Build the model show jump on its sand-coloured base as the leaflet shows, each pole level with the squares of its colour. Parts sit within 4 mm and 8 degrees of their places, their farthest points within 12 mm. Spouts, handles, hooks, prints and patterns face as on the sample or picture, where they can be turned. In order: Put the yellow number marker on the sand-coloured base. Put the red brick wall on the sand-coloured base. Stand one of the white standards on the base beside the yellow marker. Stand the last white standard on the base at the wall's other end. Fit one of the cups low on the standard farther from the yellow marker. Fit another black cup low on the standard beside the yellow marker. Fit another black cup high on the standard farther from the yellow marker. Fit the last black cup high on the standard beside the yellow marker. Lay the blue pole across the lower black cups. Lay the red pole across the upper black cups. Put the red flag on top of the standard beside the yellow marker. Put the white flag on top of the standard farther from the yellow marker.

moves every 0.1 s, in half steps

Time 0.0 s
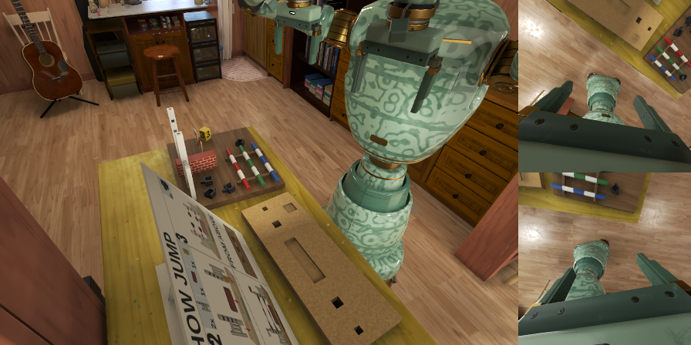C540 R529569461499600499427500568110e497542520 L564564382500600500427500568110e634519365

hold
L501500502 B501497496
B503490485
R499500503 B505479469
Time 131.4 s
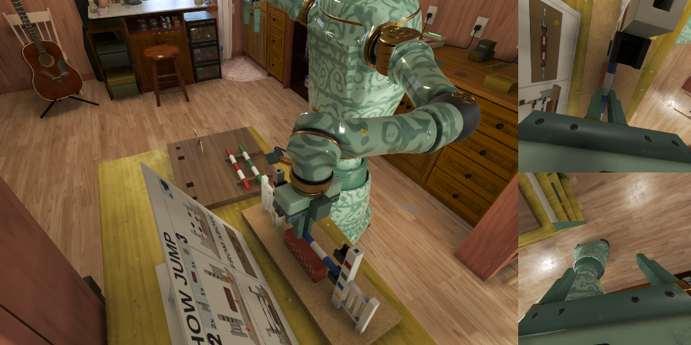C540 R497569542499600500467500594110e496542609 L525615343500600502587500550011e592567371

hold
hold
hold
L500498500500500500516
hold
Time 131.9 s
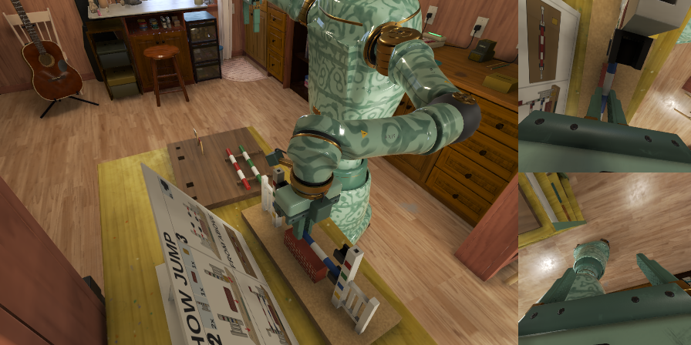C540 R497569542499600500467500594110e496542609 L526616343500600501587500550011e592567371

hold
hold
hold
hold
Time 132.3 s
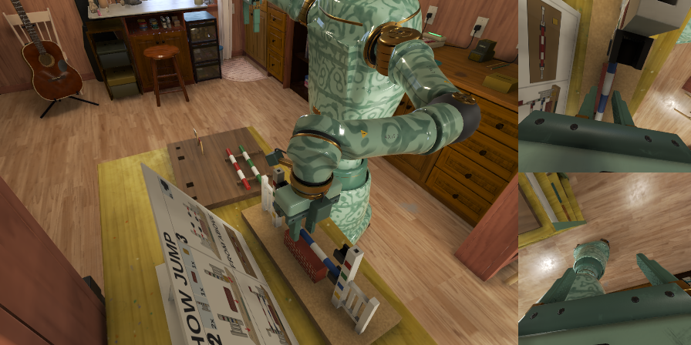C540 R497569542499600500467500594110e496542609 L525616343500600501587500550027e592567371

hold
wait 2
L501480502
L503464501
L508458510
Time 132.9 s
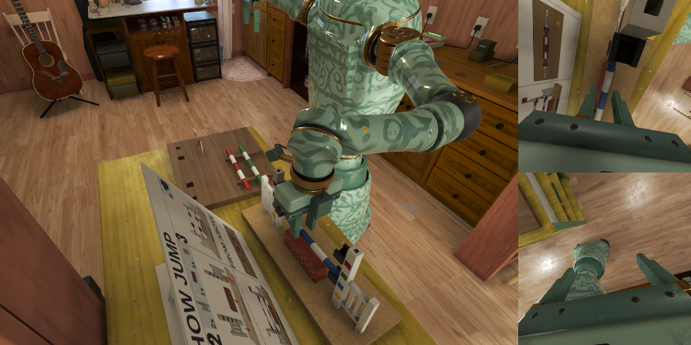C540 R497569542499600500467500594110e496542609 L526612343499600501587500550027e592566371

L516466524
L533478547
L550488568500502500503
L556496587
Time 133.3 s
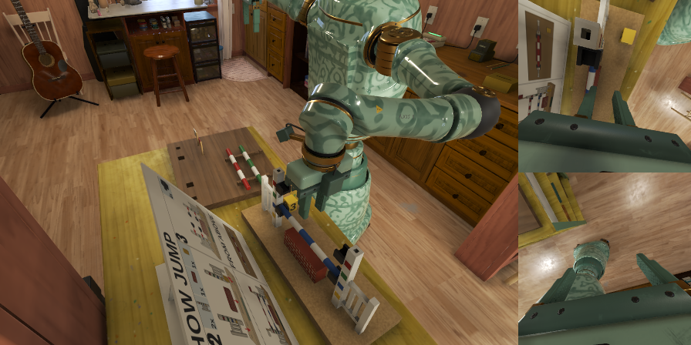C540 R496569542499600500467500594110e496542609 L532607352499600501587500550030e602564371

L553500601502504499500
L540506611502504499500
L524508616502504499500
L503510616502504499500
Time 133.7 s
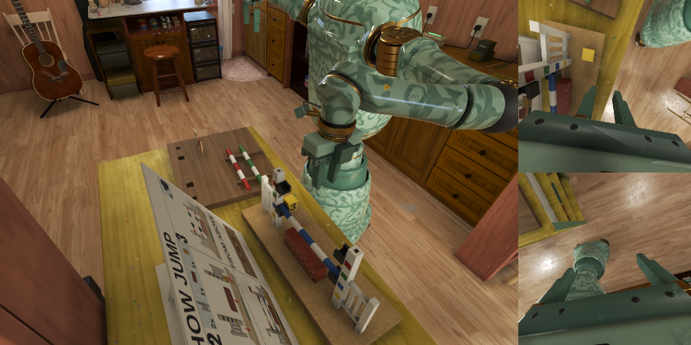C540 R497569542499600500467500594110e496542609 L540608374499600500588501547030e613562373

L483512615502506499500
L462514611
L446514605502504499500e413508489
L431514594502506499500
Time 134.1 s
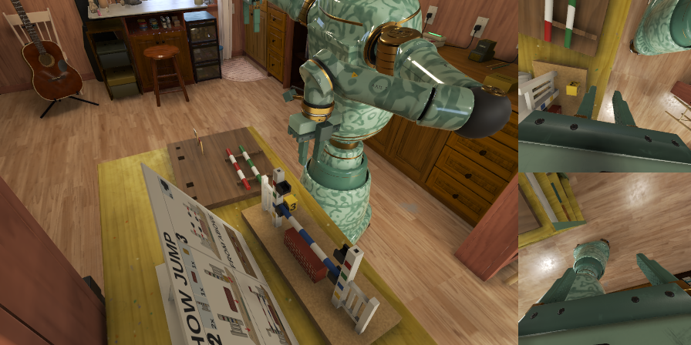C540 R497569542499600500467500594110e496542609 L533611397499600501589500545030e601564371

L419510581
L405510568503504501500
L397508554503504501500
L391508539503504501500
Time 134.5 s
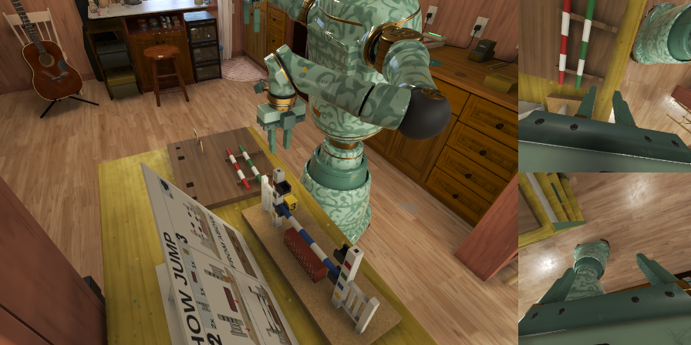C540 R497569542499600500467500594110e496542609 L515613411500600501591499542030e577566373

L386508528501504502500
L390512516501504502500
L402516509
L427522502
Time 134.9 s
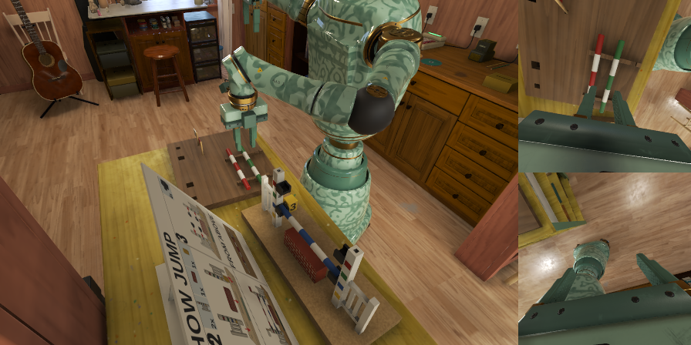C540 R496569542499600500467500594110e496542609 L492615415501600502592499539030e557568381

L455522501
L480514500499500503500
hold
hold
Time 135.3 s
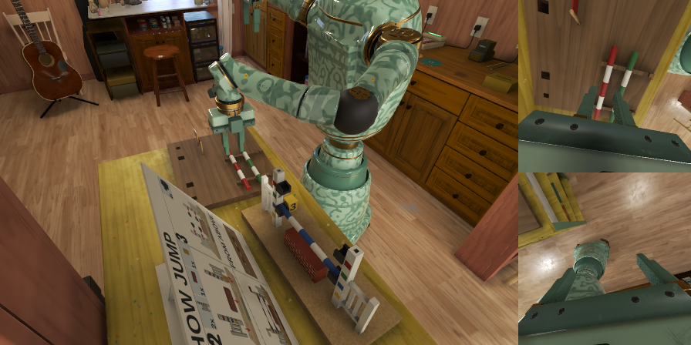C540 R497569542499600500467500594110e496542609 L486619416500600501592500539030e552570384

hold
L500500500
hold
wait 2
L503518501500502500500
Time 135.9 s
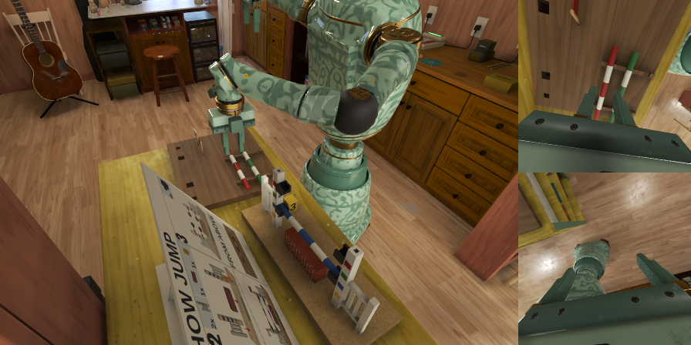C540 R497569542499600500467500594110e496542609 L486619415499600501592500539030e552570384

L503538501
L501552502
L501552502
L501542502
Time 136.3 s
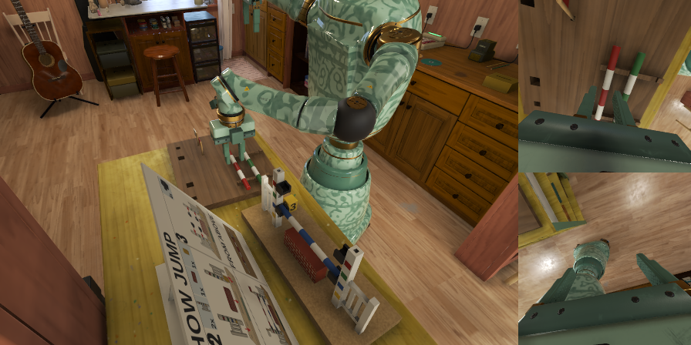C540 R497569542499600500467500594110e496542609 L486628416500600501592500538030e553576385

L501528502
L502514499
hold
hold
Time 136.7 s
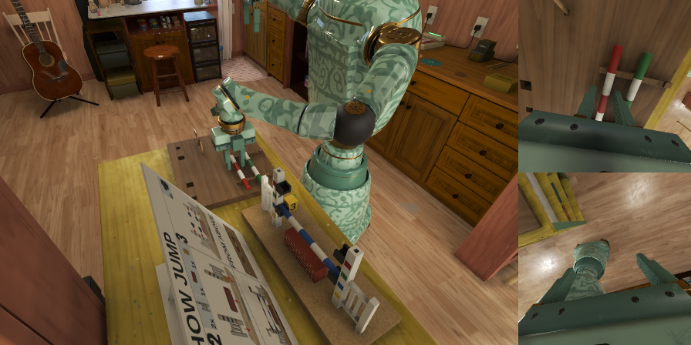C540 R497569542499600500467500594110e496542609 L487633416500600501592500538030e553578385

L501498502500500500470
hold
hold
hold
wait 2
